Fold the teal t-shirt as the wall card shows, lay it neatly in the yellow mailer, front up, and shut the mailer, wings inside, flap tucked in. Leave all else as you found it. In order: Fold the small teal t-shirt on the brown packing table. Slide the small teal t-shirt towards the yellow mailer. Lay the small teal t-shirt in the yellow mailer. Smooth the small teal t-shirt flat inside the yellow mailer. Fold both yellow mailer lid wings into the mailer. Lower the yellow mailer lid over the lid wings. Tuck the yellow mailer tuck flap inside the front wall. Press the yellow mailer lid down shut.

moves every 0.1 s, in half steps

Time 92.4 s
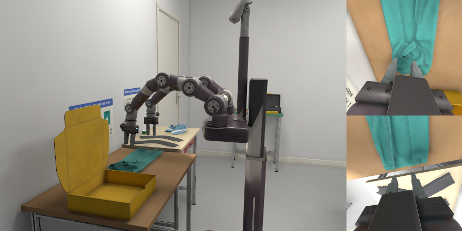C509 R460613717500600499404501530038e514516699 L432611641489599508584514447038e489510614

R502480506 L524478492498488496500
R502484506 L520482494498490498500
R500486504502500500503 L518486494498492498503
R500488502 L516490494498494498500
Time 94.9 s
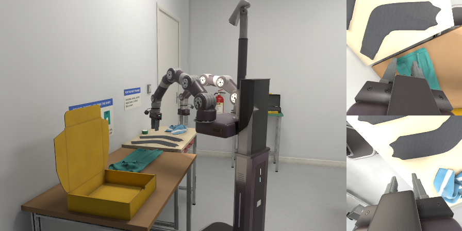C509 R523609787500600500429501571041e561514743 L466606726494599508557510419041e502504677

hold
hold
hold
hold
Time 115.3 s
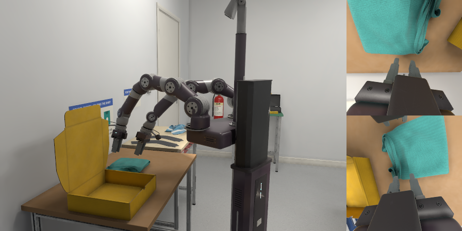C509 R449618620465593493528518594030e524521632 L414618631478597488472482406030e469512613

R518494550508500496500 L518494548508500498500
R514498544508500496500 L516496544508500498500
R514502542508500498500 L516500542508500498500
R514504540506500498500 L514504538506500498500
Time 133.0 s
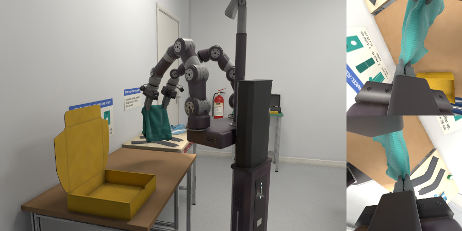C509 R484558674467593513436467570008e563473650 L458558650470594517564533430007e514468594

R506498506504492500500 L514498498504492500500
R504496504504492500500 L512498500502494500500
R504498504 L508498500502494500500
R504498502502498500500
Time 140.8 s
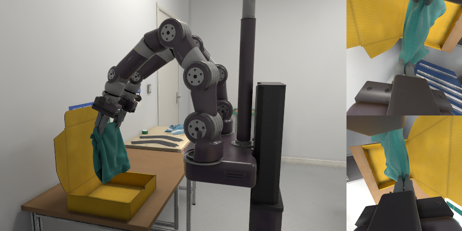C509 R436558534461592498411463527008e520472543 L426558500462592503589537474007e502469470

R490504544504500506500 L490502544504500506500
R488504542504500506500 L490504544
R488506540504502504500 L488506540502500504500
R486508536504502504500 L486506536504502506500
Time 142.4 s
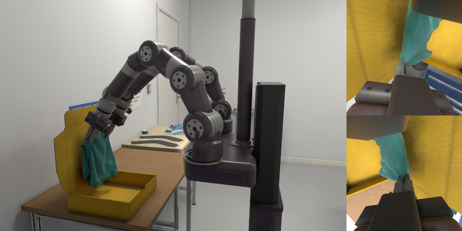C509 R418576557451587507417451525008e503484550 L408575523451587509583550475007e484484486

R492530502502500504500 L492530502502500504500
R494530502502500504500 L494532502502500504500
R496532502502500504500 L496530502502500504500
R496530502 L496528502
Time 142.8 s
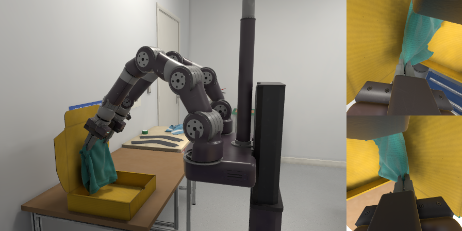C509 R416583557449586508418449525008e500488550 L406583524449586510582552476007e481488488

R498526500500500504500 L498526500502500502500
R500522500 L500522500
R502518500 L502518498500500502500
R502514500 L502514498
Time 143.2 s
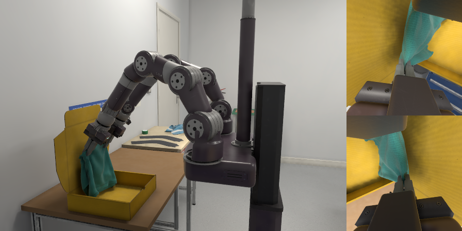C509 R416588557448585508418448525008e498491550 L406588524448585510582552476007e479492489

R502510500 L502508500
L502504500
hold
hold
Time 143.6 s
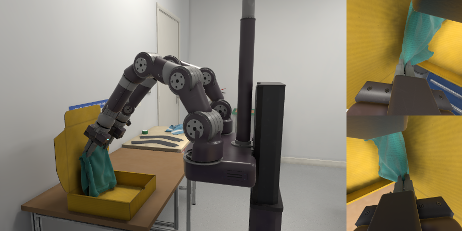C509 R416589557448585508419448525008e497492550 L406589524448585510581553475007e479493489

hold
hold
hold
hold
hold
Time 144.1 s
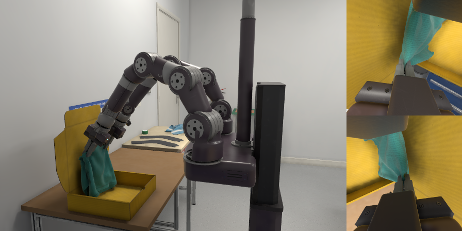C509 R416589557448585508419448525008e497492550 L406589524448585510581553476007e479493489

hold
hold
R506498498502500500500 L506498498
R508498498 L508498496
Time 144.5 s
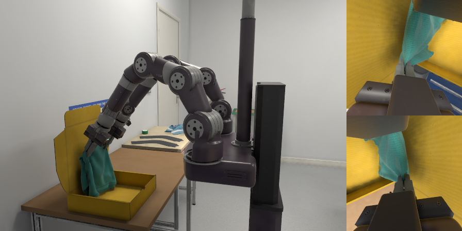C509 R416589557448585508418448525008e497492550 L406589524448585510581553476007e479493489

R512498496 L512498494
R516498494500500498500 L516500494500500498500
R518498494500498496500 L518500494500500496500
R520500492500498494500 L520500492500500494500
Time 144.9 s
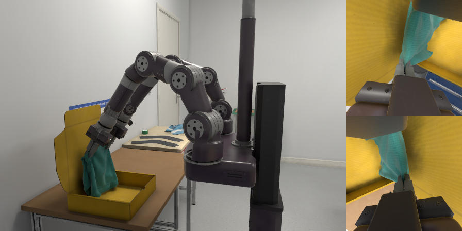C509 R419589556449586508418449524008e499491550 L409589523449586510582551476007e480492488

R524500492498500494500 L524500492500500494500
R526498492498500494500 L526500492500500494500
R526500492498500494500 L526500492498500492500
R526502490498500494500 L526500492498502492500
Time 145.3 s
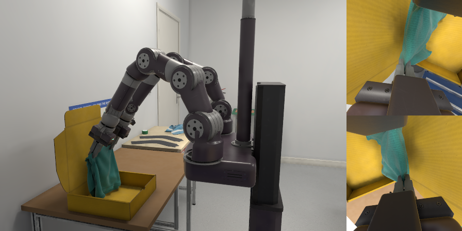C509 R424589555453588507415453525008e500489549 L414589521454588509585547475007e482489488

R526502490498500494500 L526502492500502494500
R526502492498500492500 L526502492500500494500
R526500492500500492500 L528502492498500492500
R528502492500500492500 L528502492498500492500
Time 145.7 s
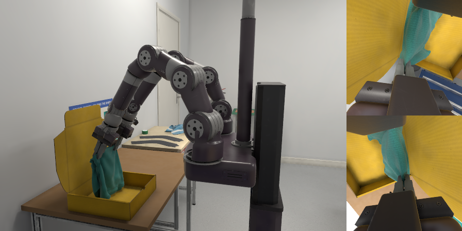C509 R429590553458591506413458526008e501487549 L419590519458591509587542474007e483487487

R528504492500500494500 L528504492500500492500
R528504492500500494500 L528504490500500492500
R526504492500500492500 L526504490498500494500
R524504492498500492500 L524506492498500494500
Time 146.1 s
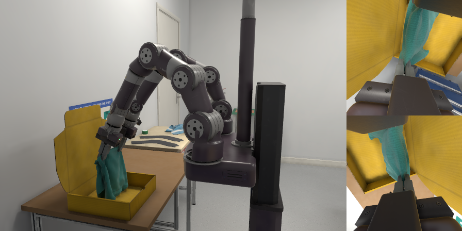C509 R435591551463593506411462526008e503486548 L424591518463593509589538474007e484485486

R522506492498500494500 L524508494500500492500
R520508494500500494500 L520506494500500494500
R520510494500500494500 L518508494500500494500
R518510494498500496500 L518510496500500494500
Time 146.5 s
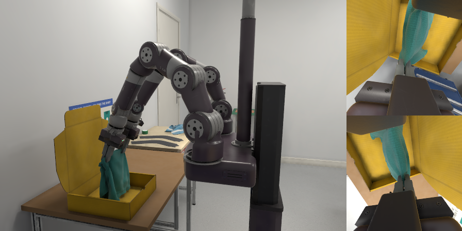C509 R439593550467594505410467527008e503486547 L429593516467594508590534473007e484485486

R516510496498500496500 L516512496
R514512496 L514512496500500496500
R512510496500500496500 L512510496
R508508498 L508510496500500496500
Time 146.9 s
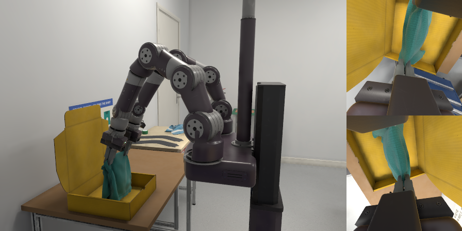C509 R441596549469595504409469527008e503486547 L431596516470595508591531473007e484485487

R506506498 L506506498
R506504498 L506504498
hold
hold
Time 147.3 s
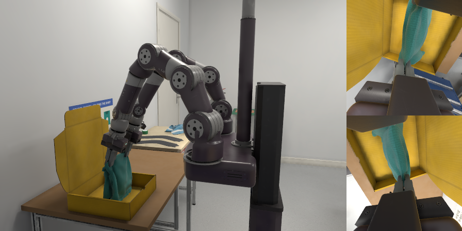C509 R442597549470595504409470527008e502487547 L432597515471595508592530473007e483486487

R502500500 L502498500
hold
hold
hold
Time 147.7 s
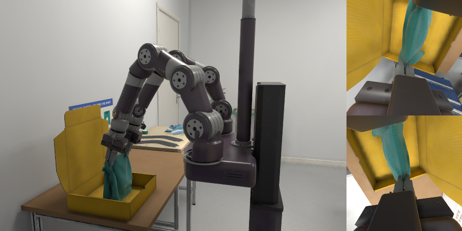C509 R442597549470595504409470527008e502487547 L432597515471595508592530473007e483486487

hold
hold
R506498498498498496500 L506498498500502498500
R510496496496498494500 L512496498500502496500
R514496494496500494500 L516496496500500494500
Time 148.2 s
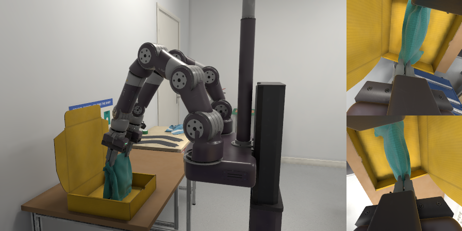C509 R443597549472596502408473527007e502486547 L433597515473596509592528472007e483485487

R518496494498500494500 L520496494498500494500
R522494492500500492500 L522496492498500492500
R526494492500500490500 L526496492498500490500
R530496490498500490500 L530496490496500490500
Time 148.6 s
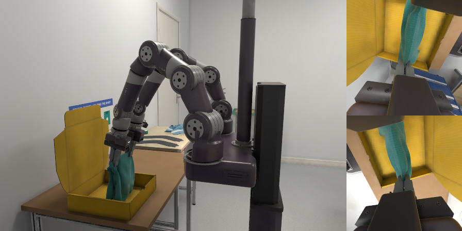C509 R448596547478598502406478528007e503485547 L438596513479598507593522472007e484484486

R534496490498500490500 L534496490496500490500
R536496490500500488500 L536496490496500490500
R538496488500500488500 L536496488498500490500
R538496488498500490500 L538496486498500490500
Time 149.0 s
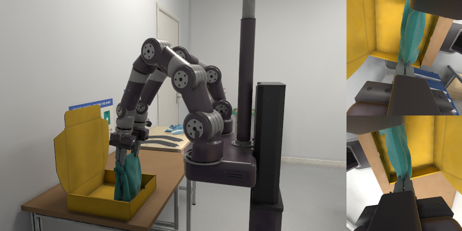C509 R456596545486599501405486528007e506483546 L445596511486599505595515472007e486482485

R538496488498500490500 L538496488498500490500
R538498488498500490500 L538498488498500492500
R538498488498500492500 L538500488498500492500
R538498488500500492500 L538500488496500492500
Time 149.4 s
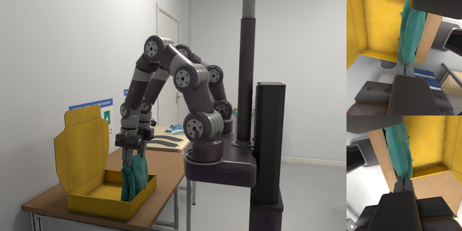C509 R463595543491600500404492528007e508481545 L453596509492600503595509471007e489480484

R538498488500500492500 L538498488496500492500
R540500488500500492500 L540500486498500492500
R540500488498500492500 L540500486498500494500
R540502486498500492500 L540500486498500494500
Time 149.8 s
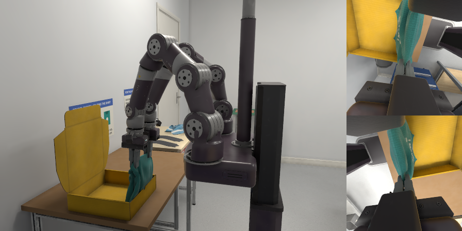C509 R472595540497600500404497528007e511480544 L462596506496600501596504471007e491478484

R540502486500500494500 L540500488498500494500
R536500488500500496500 L536502488500500494500
R536502490500500496500 L534502488500500496500
R532502490 L532504488
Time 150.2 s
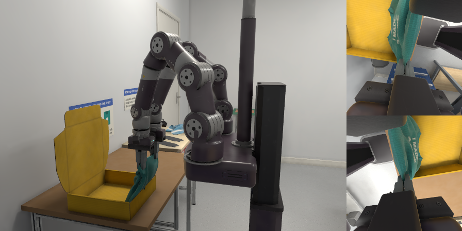C509 R479596537500600500404500528007e514479543 L469596503499600501596501471007e494477483

R530504490 L530506490
R528510490498500498500 L528508492
R526514490 L526514492
R522518494 L520518492
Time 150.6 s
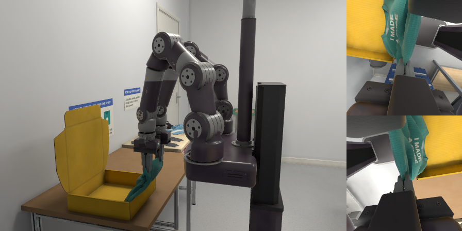C509 R485599536500600499404500528007e515479541 L474599502499600501596501471007e496477483

R514518496 L514518494500500498500
R506518498 L508518498
R502518500 L504518500
R500518500 L500516500
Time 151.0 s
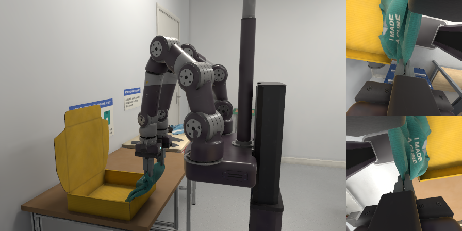C509 R486603535500600499404501528007e513481541 L476603501500600500596500471007e493480485

R498516500 L498516500
R498512500 L496514502
R498510500 L496510502
R498508502 L498508500
